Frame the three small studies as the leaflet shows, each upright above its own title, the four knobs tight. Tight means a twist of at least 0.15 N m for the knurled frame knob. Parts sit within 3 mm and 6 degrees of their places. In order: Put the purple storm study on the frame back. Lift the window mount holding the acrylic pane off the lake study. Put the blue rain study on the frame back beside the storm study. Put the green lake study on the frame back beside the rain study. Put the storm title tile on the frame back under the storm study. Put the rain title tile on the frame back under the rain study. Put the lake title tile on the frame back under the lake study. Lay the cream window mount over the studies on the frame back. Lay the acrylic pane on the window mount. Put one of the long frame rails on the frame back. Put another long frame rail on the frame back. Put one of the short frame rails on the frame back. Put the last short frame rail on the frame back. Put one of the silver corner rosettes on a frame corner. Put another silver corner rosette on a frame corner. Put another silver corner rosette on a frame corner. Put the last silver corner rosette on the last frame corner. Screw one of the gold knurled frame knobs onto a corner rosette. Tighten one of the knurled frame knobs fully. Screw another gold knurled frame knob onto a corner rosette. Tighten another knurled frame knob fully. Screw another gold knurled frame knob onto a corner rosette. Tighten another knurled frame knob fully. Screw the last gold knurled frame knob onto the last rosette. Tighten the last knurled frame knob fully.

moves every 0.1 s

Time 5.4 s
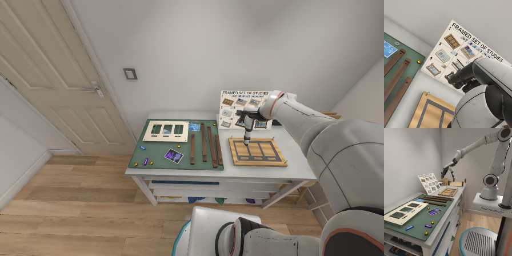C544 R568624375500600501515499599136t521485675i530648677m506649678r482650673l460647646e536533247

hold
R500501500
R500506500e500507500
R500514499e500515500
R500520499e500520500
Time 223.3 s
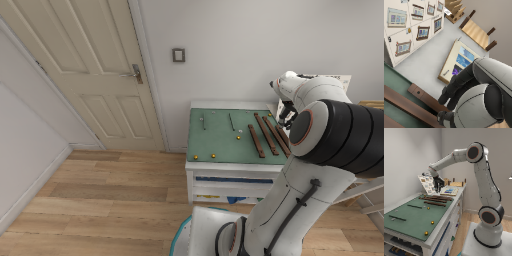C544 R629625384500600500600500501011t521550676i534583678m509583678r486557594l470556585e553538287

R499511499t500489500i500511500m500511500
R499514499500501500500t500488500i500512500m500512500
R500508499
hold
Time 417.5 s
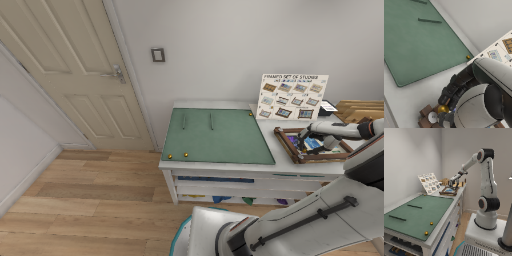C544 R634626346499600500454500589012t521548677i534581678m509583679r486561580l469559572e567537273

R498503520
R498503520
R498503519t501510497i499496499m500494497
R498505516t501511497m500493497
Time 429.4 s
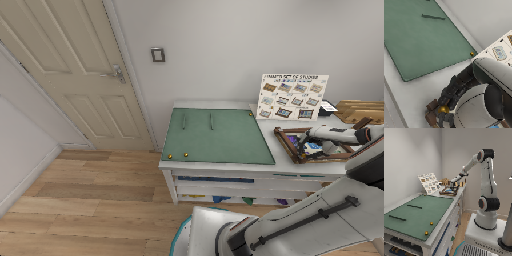C544 R635631342500600499454501589012t522548676i534580679m509583678r486561579l469560572e567537272

Rt501514496i498491497m499493497
R500500500t501516495i498490496m499491496
R500501500t502517495
R500502500
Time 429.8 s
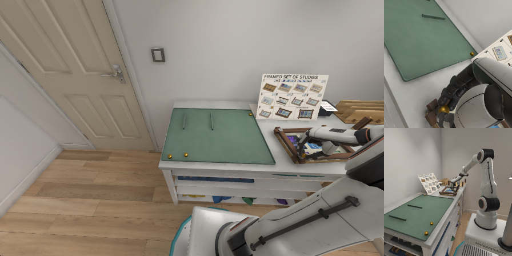C544 R635631342500600499454501589011t521548676i534579678m509582678r486561579l469560572e567537272

R499502500
R499502500
R499502499
hold
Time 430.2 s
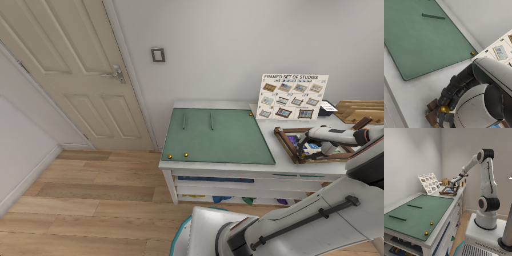C544 R635632342500600499454500589011t521548676i534579678m509582678r486561579l469560572e568538272

hold
R499498500
R499495500
R500495500
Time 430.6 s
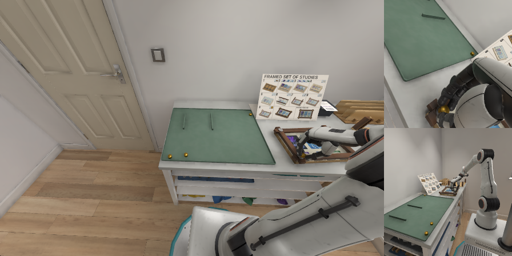C544 R635631342500600499454500589011t522548677i534579678m509582678r486561579l469560572e567537272

R500497499
hold
hold
R499499499
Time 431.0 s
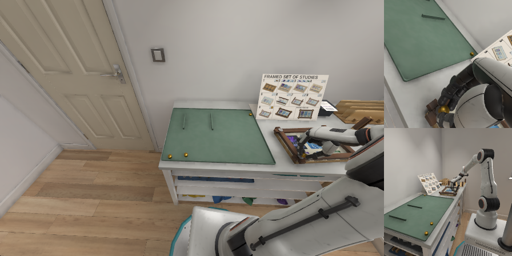C544 R635631342500600499454501589011t522548677i534579678m509582678r486561579l469560572e567537272

R498499498
hold
hold
hold
R500501499
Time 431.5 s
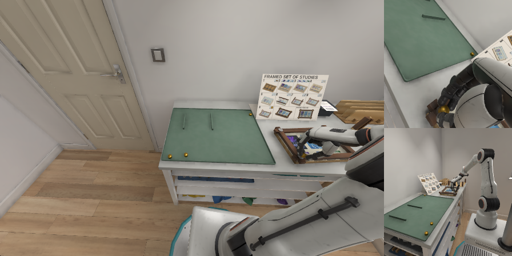C544 R635631342500600499454501589011t522548677i534579678m509582678r486561579l469560572e567537272

R500502499
R500502500
R500502500
R499502500
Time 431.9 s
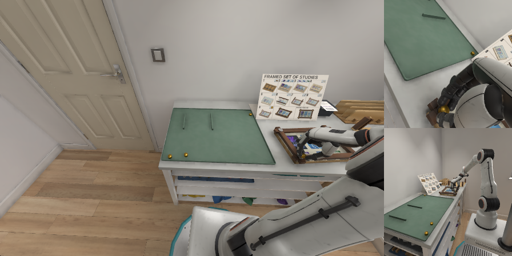C544 R635632342500600499454500589011t522548677i534579678m509582678r486561579l469560572e567537272

R499502499
hold
hold
R499498499
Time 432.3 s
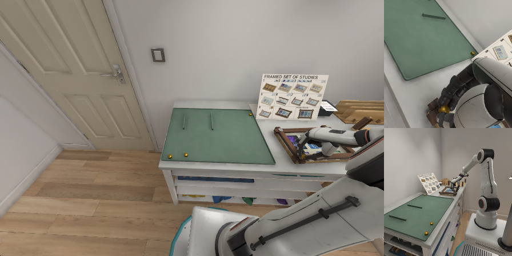C544 R635632342500600500454500589011t522548677i534579678m509582677r486561579l469560572e567537272

R499495499
R499495500
hold
hold
hold
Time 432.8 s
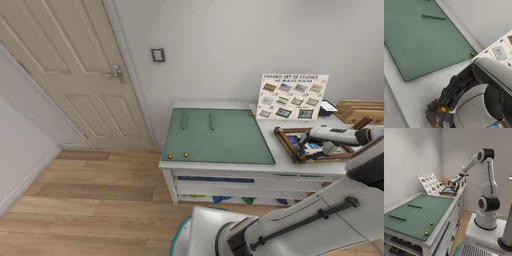C544 R635631342500600499454501589011t522548677i534579678m509582678r486561579l469560572e567537272

R500499502
R501499504t501517495
hold
hold
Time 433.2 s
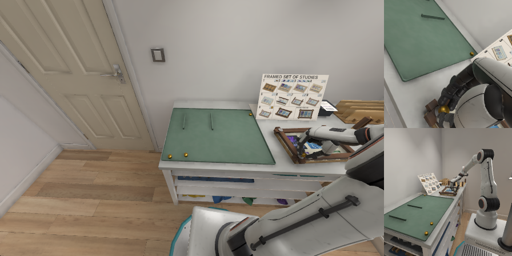C544 R635631343500600499454501589011t521548677i534579678m509582678r486561579l469560572e568538273

hold
R499500500
R499501500
R499502500
R499502500
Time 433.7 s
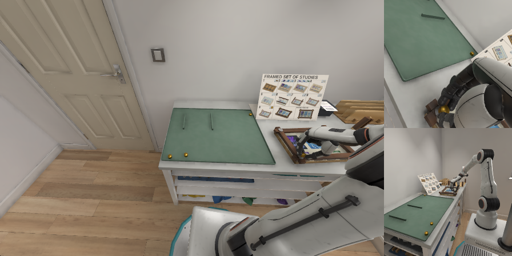C544 R635632343500600499454501589011t521548677i534579678m509582678r486561579l469560572e568538273

R499502499
R499502499
hold
hold
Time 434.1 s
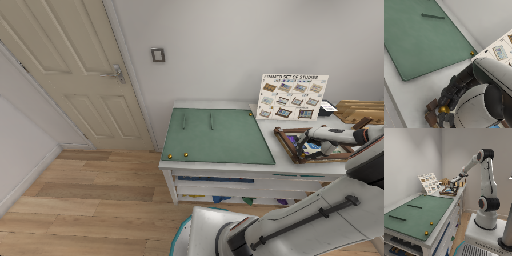C544 R635632343500600499454500589011t521548676i534579678m509582678r486561579l469560572e568538273

R500498499
R500495499
R499495500
hold
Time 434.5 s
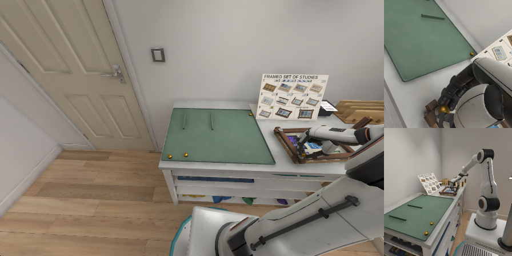C544 R635631343500600499454500589011t521548677i534579678m509582678r486561579l469560572e567538272

hold
hold
R498499498
R497499497
R497499497
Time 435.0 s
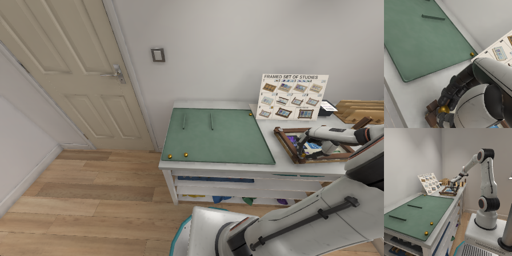C544 R634631342500600499454501589011t521548677i534579678m509582678r486561579l469560572e567537272

hold
hold
hold
R500499501
hold
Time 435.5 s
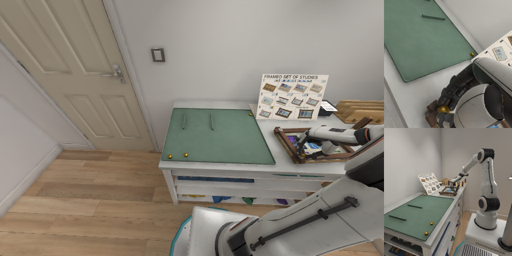C544 R634631342500600499454501589011t521548677i534579678m509582678r486561579l469560572e567537272

hold
hold
R500501500
R500502500
R499502500
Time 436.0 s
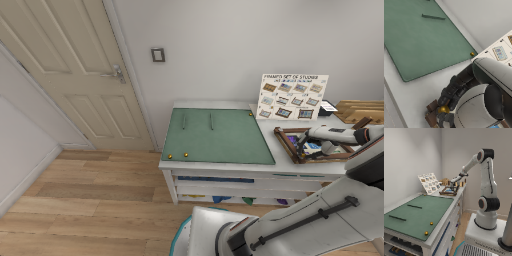C544 R634631343500600499454501589011t521548677i534579678m509582678r486561579l469560572e567537272

R499502499
R499502499
hold
R499501500
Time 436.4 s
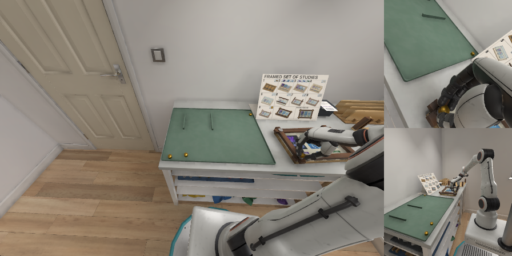C544 R634632342500600499454500589011t521548677i534579678m509582678r486561579l469560572e567537272

hold
hold
hold
R499501499i498492498m500493497
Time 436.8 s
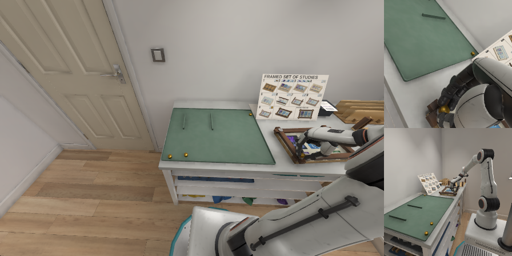C544 R634632343500600499454501589011t521548676i534579678m509582678r486561579l469560572e567537272

R499500499500503500500t501514496i498494498m500494497
R499500499500520500500t502514496
R499499500500538499500t502513496
R499498500500543498500t502512497m500494498
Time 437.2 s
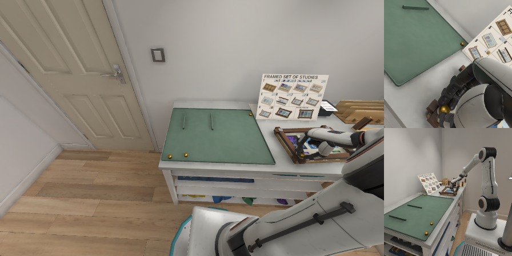C544 R634633343499600499480501598011t520548676i534579678m509583678r486561579l469560572e560535269

R499498500500539498500
R499499500501535498500i499494498
R499498499501531498500m500493497
R499498499500526498500
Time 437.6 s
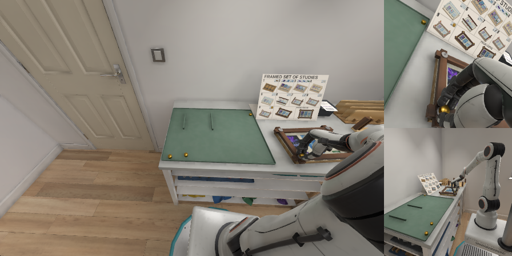C544 R634633343498600499529501596011t520548677i534579678m509583678r486561579l469560572e546532262

R499499500500522498500t503511497
R499499500500521498500
R499498500500520498500
R500498500500520499500
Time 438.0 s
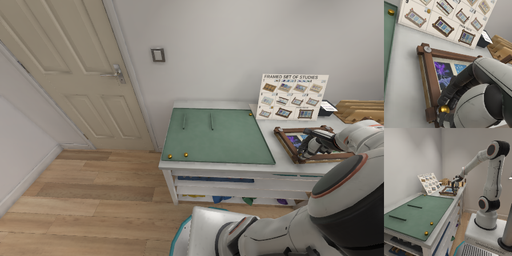C544 R634633343499600500561501579011t521549677i534580678m509584678r486561579l469560572e540532259

R500499500500520499500
R499498501499519499500
R499498501499518499500
R500498500500519499500
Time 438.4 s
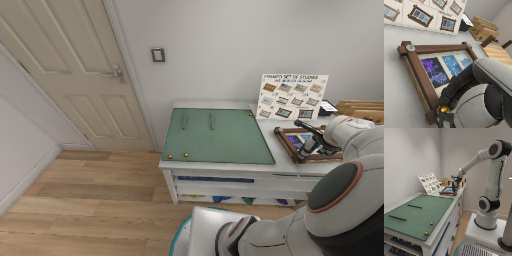C544 R634633343499600500581501558011t521549677i534580678m509584678r486561579l469560572e538532257

R499498500500519499500
R499499501499522499500
R500498501499524499500
R500498501499525499500
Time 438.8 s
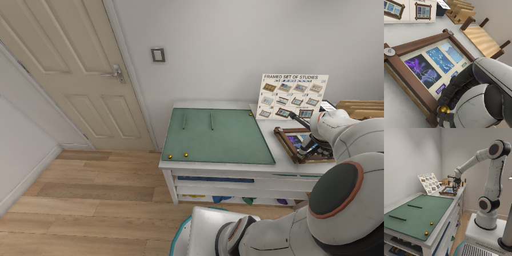C544 R634633343499600500596501529011t521549677i534580678m509584678r486561579l469560572e540532258

R500498501499527499500
R501498501499536499500
R501498500499545499500
R501498500499549499500
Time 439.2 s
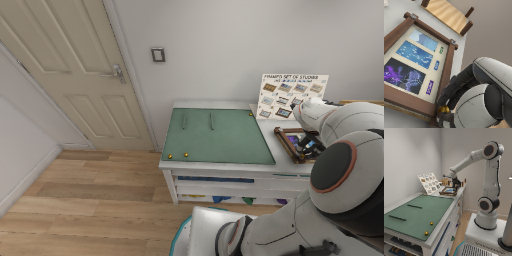C544 R635633343500600500597500477011t522548677i534580678m509583678r486561579l469560572e546533267

R501498500499551499500
R501498500499552500500
R501499499499552500500
R501499499499553500500
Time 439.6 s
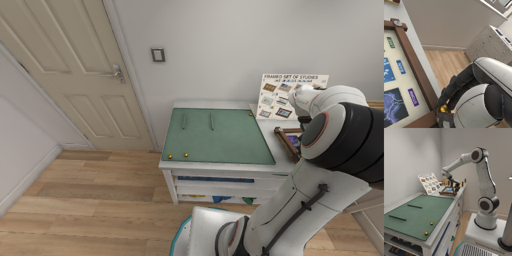C544 R635633343501600501553500415011t522548677i534579678m509583678r486561579l469560572e558538286

R501499498499553501500
R501499498500553501500
R500499498500553501500
R500499498500553500500
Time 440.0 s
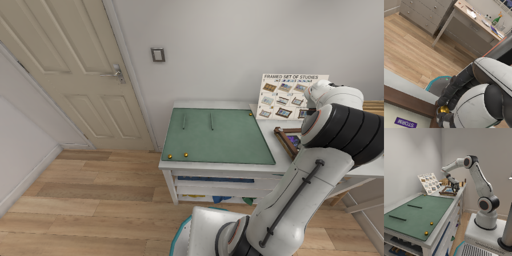C544 R635633342501600500476500403012t522548677i534579678m509582678r486561579l469560572e573549299

R500499498500552500500
R500499497501550500500
R499499497501548501500
R499499498501546501500
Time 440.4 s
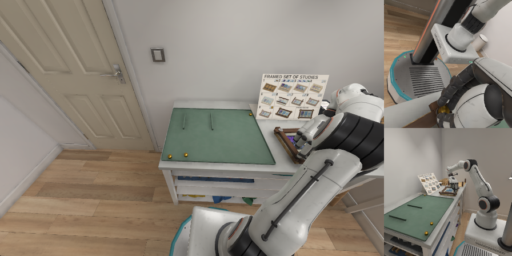C544 R635633342501600499422500438011t521547677i534579678m509582678r486561579l469560572e584554298

R499499498501544500500
R499499498502540500500
R499499498502525500500
hold
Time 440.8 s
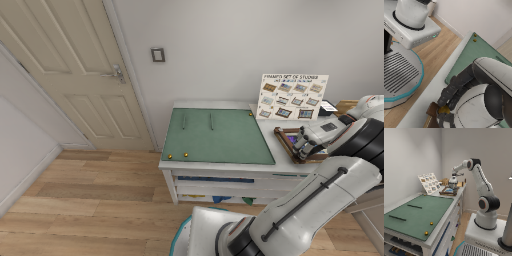C544 R635633342500600498400500494011t521548677i534578678m509583678r486561579l469560572e586552291

hold
hold
R499496499
R499494499
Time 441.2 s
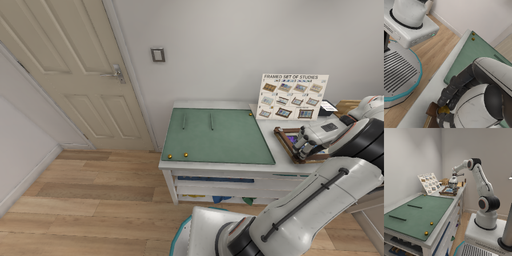C544 R635633342500600499400500497012t521547677i534578678m509583678r486561579l469560572e585552291

hold
hold
Rt504513496i499496498
hold
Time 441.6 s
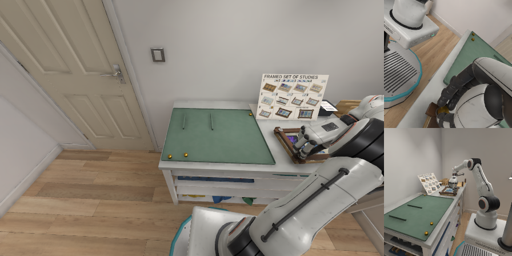C544 R635632342500600499400500497010t521548677i534578677m509582678r486561579l469560572e585552291

Rt502509497i499498499m500496498
Rt499500500i500501501m500499500
Rt497493502i501503502m500502501
Rt497493502i501504501m500503501
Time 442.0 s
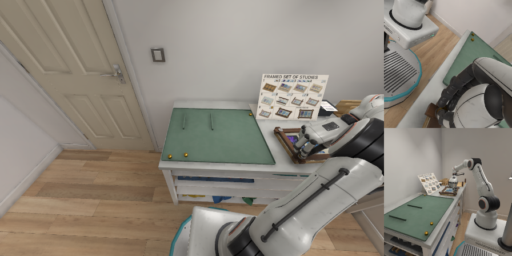C544 R635631342500600499400500497005t524553675i533577677m509581677r486561579l469560572e585551291

Rt498493501i500503500m500504500
R500500499t499495500i500504500m500504500
Rt500494500i500508500m500506500r500499502l500499502
Rt500497500i500509500r500500505
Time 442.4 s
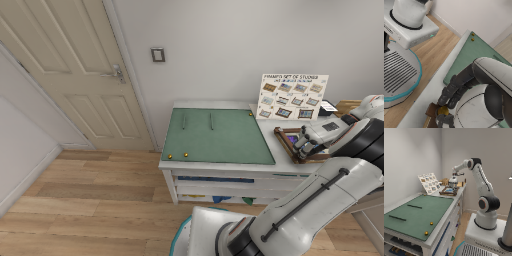C544 R635632342500600499400500497020t521543677i534583678m509587678r486561580l469559572e585552291

Ri500507500r500499506l501497507
Rr500495506l501498504
R499500500t500501500r500496506l501498507
R499502501r500501505l501499506
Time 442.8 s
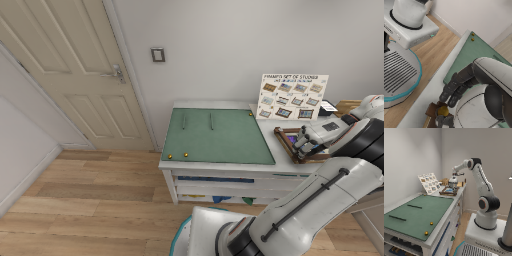C544 R635632342500600499400500497026t521542677i534590678m509590678r486556588l469556579e585552291

R499505502500497500500r500501505l501499506
R499503501500483500500r500500503l501500503
R500501500500467500500r500499502
R499499500500458500500
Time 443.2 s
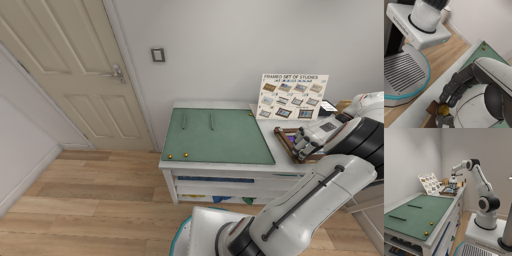C544 R635633343500600500404500472025t521543677i534590678m509590678r486557593l470555584e586554295

R499499500499454500500r500500501
R499499501499453500500
R499500501498450500500
R499499500498446500500
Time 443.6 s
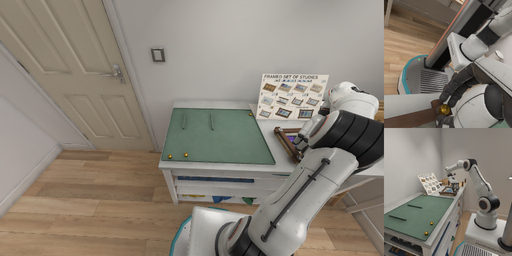C544 R635633343500600501446501416025t521543677i534590678m509590678r486557594l470556585e579553300

R498498500499446500500
R499497499499445500500
R499497500499445500500
R499498500500445500500
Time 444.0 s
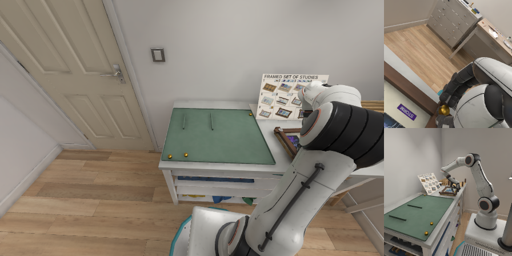C544 R635633343499600500524500403025t521543677i534590678m509590678r486557594l470556585e565543293

R498498500500445499500
R498497500500446499500
R498497500501448499500
R498498499501450500500
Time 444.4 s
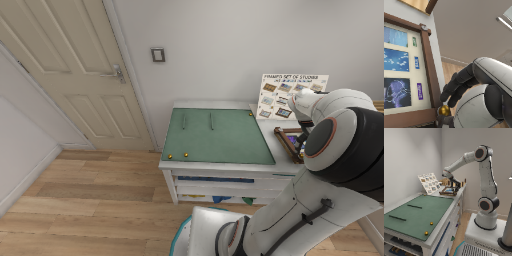C544 R635633343499600499587500451025t521543677i534590678m509590678r486557594l470556585e551534275

R498498499501454500500
R499499499502457500500
R499499499502462500500
R499498499502469499500
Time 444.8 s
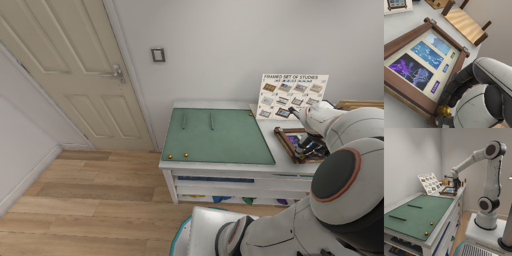C544 R635634343499600498599502514025t521543677i534590678m509590678r486557594l470556585e542532261

R500498499502476499500
R500499499502480500500
R500499499501480500500
R500498499501480500500
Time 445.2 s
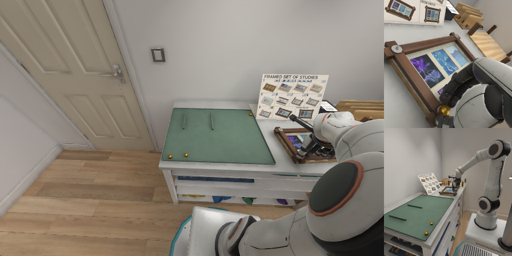C544 R635633343500600498589501546025t521543677i534590678m509590678r486557594l470556585e539532258

R500498499501481500500
R501499499501481501500
R501500499501482501500
R501499499502482501500
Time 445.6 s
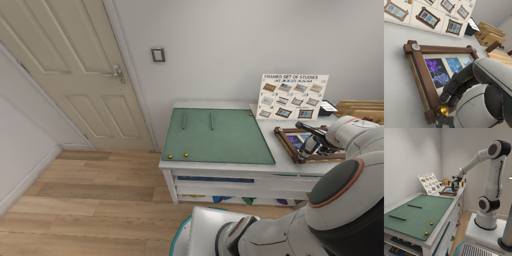C544 R635633343500600498572501570025t521543677i534590678m509590678r486557594l470556585e540532258

R500499499501482500500
R500499499501480500500
R499500500501478501500
R500500500501477501500
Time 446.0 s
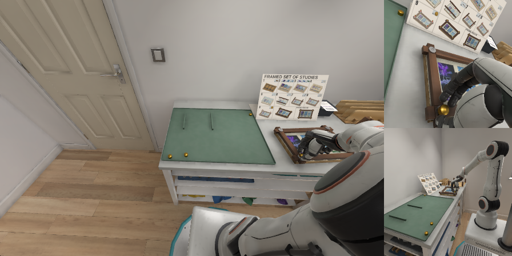C544 R635633343501600499547501588025t521543677i534590678m509590678r486557594l470556585e543532260

R501500500501476501500
R501499500501475502500
R500499499500470502500
R500500499500464502500
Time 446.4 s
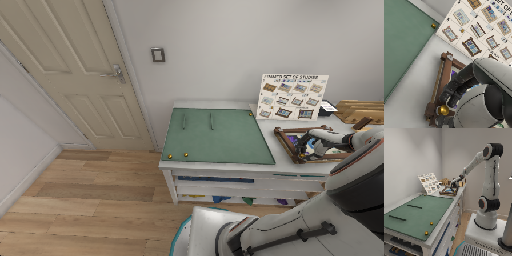C544 R635633343501600499516501599025t521543677i534590678m509590678r486557594l470556585e552533265

R500500500500460502500
R500501500500455502500
R500501499500454502500
R501500499499471502500
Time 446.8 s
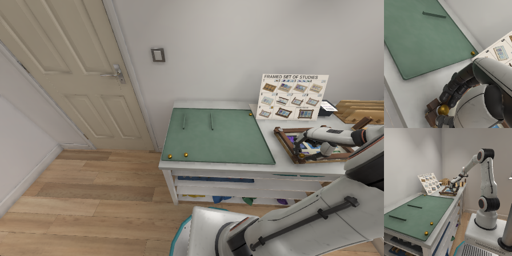C544 R635633343502600500446501584025t521543677i534590678m509590678r486557594l470556585e569538273

R500500500499490502500
hold
hold
Rt500503500i500498500m500497500
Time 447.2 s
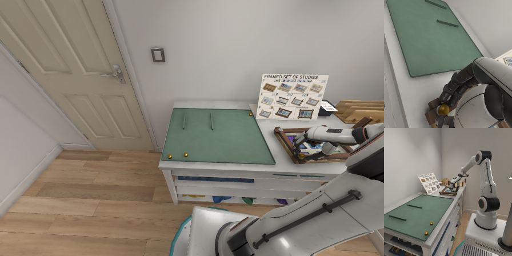C544 R635633343500600500439500579025t521543677i534590678m509590678r486557594l470556585e572540275

Rt500505500i500496500m500495500
hold
Rt500504500i500496500m500495500
Rt500499500i500496500m500495500
